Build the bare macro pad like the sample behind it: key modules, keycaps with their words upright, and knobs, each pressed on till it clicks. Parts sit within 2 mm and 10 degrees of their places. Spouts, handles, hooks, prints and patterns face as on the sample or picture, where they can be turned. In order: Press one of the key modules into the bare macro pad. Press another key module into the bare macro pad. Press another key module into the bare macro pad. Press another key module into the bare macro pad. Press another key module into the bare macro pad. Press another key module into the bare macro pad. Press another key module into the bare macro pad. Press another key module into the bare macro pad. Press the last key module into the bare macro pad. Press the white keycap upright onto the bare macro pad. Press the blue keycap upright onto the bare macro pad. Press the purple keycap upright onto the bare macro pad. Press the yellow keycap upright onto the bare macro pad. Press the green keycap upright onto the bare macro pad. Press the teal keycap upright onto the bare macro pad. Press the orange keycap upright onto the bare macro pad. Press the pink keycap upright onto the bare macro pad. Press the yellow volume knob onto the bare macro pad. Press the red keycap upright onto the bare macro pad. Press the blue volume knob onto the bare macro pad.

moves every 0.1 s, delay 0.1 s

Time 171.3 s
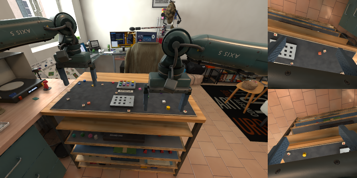C533 R529564320500600500400500504110e599521294 L450555349501600500400501504110e403512291

hold
B503501501
B512503504
B524506507
B536509510
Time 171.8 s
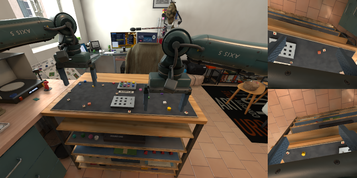C532 R529564320500600500400500504110e600521293 L450555349501600501400501504110e403512291

B547511513
B555513516
B560515518
B563516519
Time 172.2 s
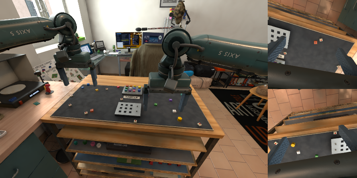C533 R529564320500600500400500504110e599521294 L450555349501600501400501504110e403512291

B563516519
B561515518
B557514517
B551513515
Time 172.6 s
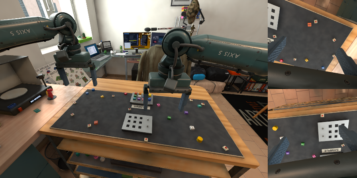C533 R529564320500600500400500504110e599521293 L450555349501600500400501504110e403512291

B542510513
B531507509
B520505506
hold
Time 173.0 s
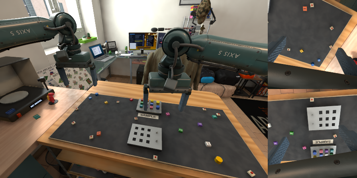C533 R529565320500600500400500504110e600521292 L450555349501600500400501504110e403512290

hold
hold
hold
hold
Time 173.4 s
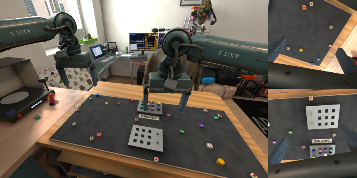C533 R529564320500600500400500504110e599521294 L450555349501600500400501504110e403512291

hold
hold
R499503493500501500460 L495500504500497500460
R498508486500502500460 L489502510500494500460
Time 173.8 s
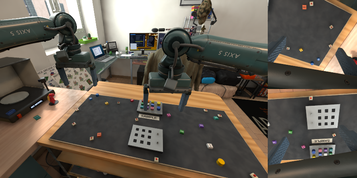C533 R529565319500600500400500504109e599521294 L449555349501600500400501503110e403512291

R498520479500504500460 L480505516500491500460
R498532475500505500460 L473508522500489500460
R497543475500506500460 L467514527500487500460
R497550479500506500460 L466520528500487501460
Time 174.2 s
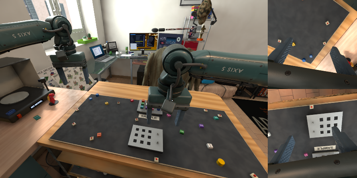C533 R528575310500600500400500510078e601524293 L440558357501600500401501490079e403514292

R498554484500506500460e502522503 L467527528500487501460
R499553489500505500466 L469531526501487500465
R500547493500505500500 L472536523501487500500
R500538496500505500500 L476540520500487501500
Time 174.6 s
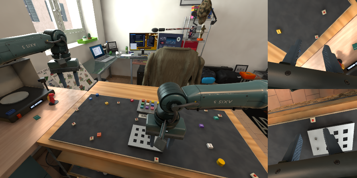C533 R527597304500600500402500518042e602533295 L426569368501600500405501470043e405520296

R500528498500504500500 L481544517500487501500
R500518500500503500500 L484546513501487500500
R500509500 L488547509501487500500e505519508
L491545507500487501500
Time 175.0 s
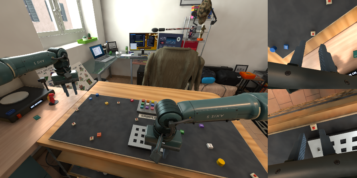C533 R528608303500600500403500524030e601541295 L418588375501600500412500452031e408529300

L496539505500487501500
L498533502501488500500
L499524501501491500500
L499516500500493500500
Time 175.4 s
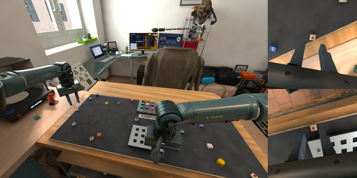C533 R527608303500600500403500524030e601541295 L417604376500600500422500437031e410537303

L500507500
hold
hold
L500500500
hold
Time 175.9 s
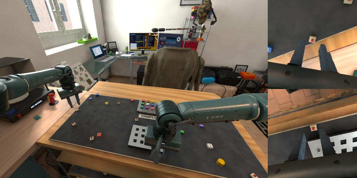C533 R527608303500600500403500524030e601541295 L417607376500600500425500434031e411539303

R499501501500500500488 L500501500500500500488
R499503501 L499502501
R498505501 L498505502
R498508501 L499508502500499500500
R499510501 L500510501
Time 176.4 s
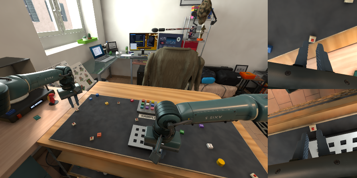C533 R527609304500600500403500524018e601542296 L416609377500600500425500434019e412541303

R500511501 L500511500
R500510500 L500510500
R500508500 L500508500
R500506500 L500506500
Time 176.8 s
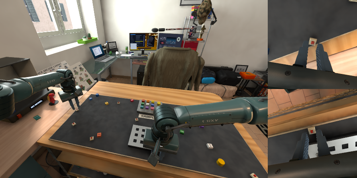C533 R527613304500600500403500524018e600544296 L416613377500600500426500433019e412542304

R500504500 L500504500
R500502500 L500502500
R500501500
R500500500500500500482 L500500500500500500482
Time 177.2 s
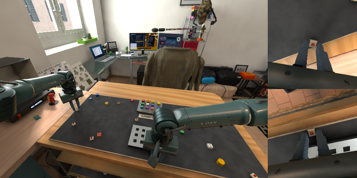C533 R527615304500600500403500524018e600545296 L416615377500600500426500433019e413544304

R500500500
hold
hold
hold
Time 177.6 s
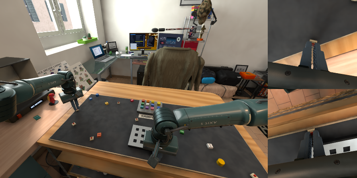C533 R527615304500600500403500524005e600545296 L416615377500600500426500433006e413544304

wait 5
R500499500
R500493500 L500494500
R499485501 L499487500
R493476508 L499478500
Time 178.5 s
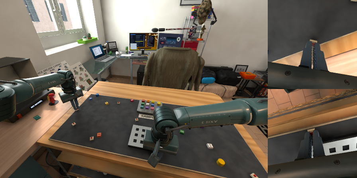C533 R527613304500600500403500524005e600545296 L416613377500600500426500433006e413543304

R487470517 L500472500
R480475526 L500469501
R476485530500499500500 L500470500
R477497528e474497511 L500478500
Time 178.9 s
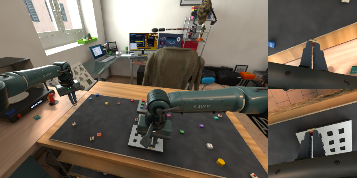C533 R519602314500600500403500523005e592539300 L416600377500600500426500433006e411536303

R481506523500499500500e477501509 L500486500
R488511515 L500494500
R494511507500499501500 L500498500
R499507502
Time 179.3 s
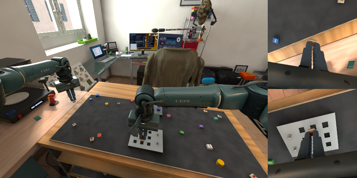C533 R513607321500600500402500522005e586542303 L416597377500600500426500433006e411535303

hold
R500500500
hold
R500501500
R500506500
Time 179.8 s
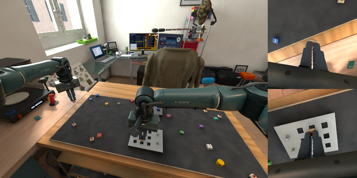C533 R513607321500600500402500522005e586542303 L416597377500600500426500433006e411535303

R499510500
R499509500
R500506501
R500505501
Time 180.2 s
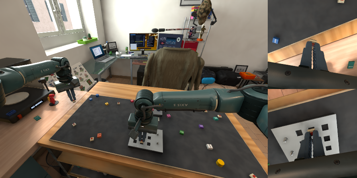C533 R513611321500600500402500522005e585544303 L416597377500600500426500433006e411535303

R500505500
R500506499
R500508499
R500510500
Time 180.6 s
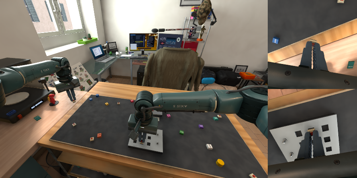C532 R513612321500600500402500522005e585544303 L416597377500600500426500433006e411535303

R500512500
R500513500
R501515500
hold
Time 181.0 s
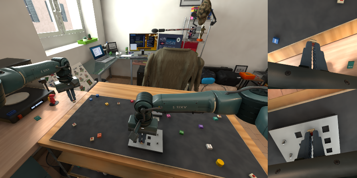C532 R513613321500600500402500522005e585545303 L416597377500600500426500433006e411535303

hold
R500509501
R500505501
R500501501
R500498501
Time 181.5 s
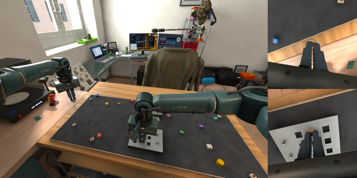C533 R513613321500600500402500522005e585545303 L416597377500600500426500433006e411535303

hold
hold
R500498500501499500510
R500499500501499500508
hold
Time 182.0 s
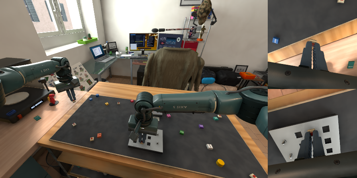C533 R513613321500600500402500521006e585545303 L416597377500600500426500433006e411535303

R500500500
R500494500
R500486500
R500479500
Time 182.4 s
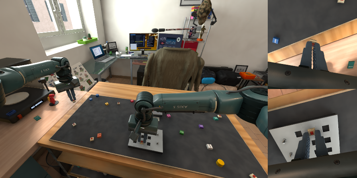C533 R513611321500600500402500521013e586543303 L416597377500600500426500433006e411535303

R500475500500500500517
R500479500
R500486500
R500493500
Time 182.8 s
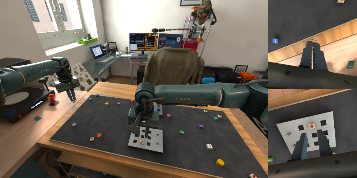C533 R513602321500600501402500521027e586540303 L416597377500600500426500433006e411535303

hold
hold
hold
B499498502
B498491507
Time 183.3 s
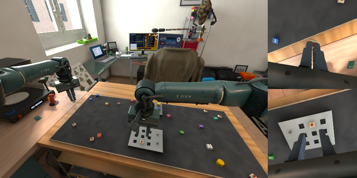C533 R513601321500600500402500521030e586539303 L416597377500600500426500433006e411535303

B496483514
B495476520
B495473523
B495473522
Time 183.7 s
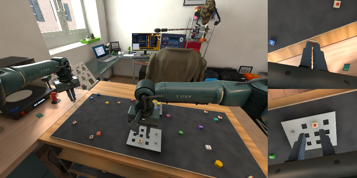C533 R513601321500600500402500521030e586539303 L416597377500600500426500433006e411535303

B496479517
B497488510
R499500500
hold
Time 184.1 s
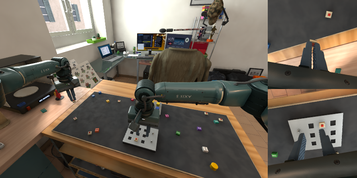C533 R513601321500600500402500521030e586539303 L416597377500600500426500433006e410535303

hold
hold
hold
hold
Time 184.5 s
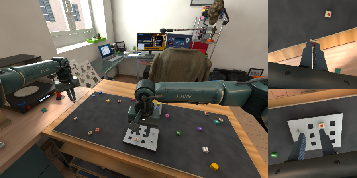C533 R513601321500600500402500521030e586539303 L416597377500600500426500433006e411535303

R507500503500504500500 L507500497500499500500
R516500507500509500500 L515500494500497500500
R528499513500514500500 L526499489500495500500
R537498517500517500500 L535498486500493500500
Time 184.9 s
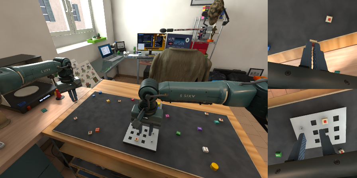C533 R518601323500600500404500529030e589539302 L420597375500600500428500431006e410534302

R545498520500519500500 L543497483500493500500
R549497521500519500500 L547497481500493500500
R550497523500520500500 L549496480500492499500
R550497523500520500500 L550496480500492499500
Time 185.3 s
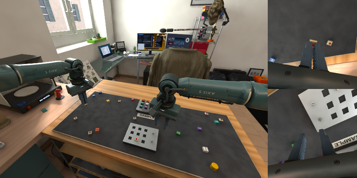C533 R539599333500600500418500558030e604539294 L441596367499600500437500423006e408529300

R550497522500519499500 L550496481500493499500e512489505
R550497522500519499500 L549497481499493500500
R550498522500519500500 L549498480499492500500
R550498523500520500500 L549499480500492500500
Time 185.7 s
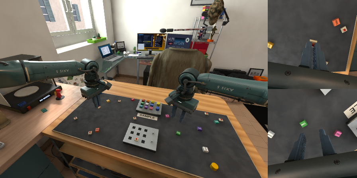C533 R558598341500600500435500576030e611539289 L460594359500600500444500417006e412526302

R549499522500520500500 L549499480500493500500
R549499522500519500500e507496493 L549500480500493500500
R550501522500519499500e504499496 L549503481500493499500
R550502523501519499500e501502500 L548505481500493499500
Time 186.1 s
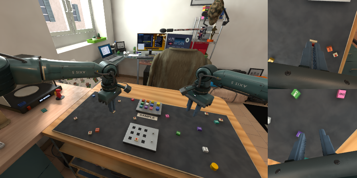C533 R580598351500600500460500592030e615539285 L481594350499600500453500412006e421524305

R549505522500519500500e498504502 L545510482500492500500
R549506523500519500500e493502506 L542514483500492500500
R547511522500519499500e489506510 L533519486500493500500
R543514520501519499500 L523521491500493499500
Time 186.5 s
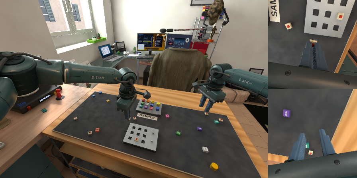C533 R601600360499600499487500599030e614540286 L499599343499600500464500407006e434525309

R534519515500519499500 L512519495500495499500
R524521512500519500500 L505514498500497500500
R513520507501515500500 L501507500500498500500
R505515503501509499500
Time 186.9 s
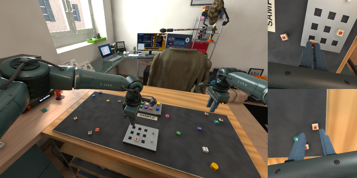C533 R615608366499600499515501599030e608544291 L504606341500600500470500405006e440528310

R501508501500504499500
hold
hold
L500500500
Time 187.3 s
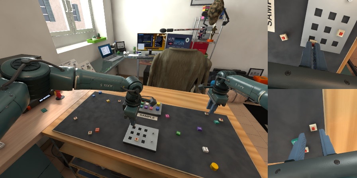C533 R615611366500600500521500598030e606546292 L504606341500600500470500404006e440529310

R500500500500500500488
R500501501 L500503501
R499503502 L500506502
R499505503 L500508502
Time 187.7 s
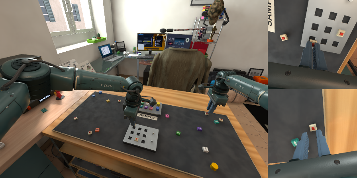C533 R615611367500600500521500598018e605547293 L504608341500600500470500404006e440530311

R499507502 L500508501
R500507501 L500507500
R500507500 L500505500
R500507500 L500504500
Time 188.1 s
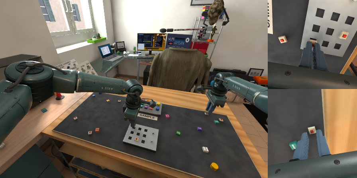C533 R615614367500600500521500598018e603548294 L504610341500600500470500405006e440531311

R499506500 L500504500
R499504501 L500506500
R500502501500501500482 L500508500
L500510500
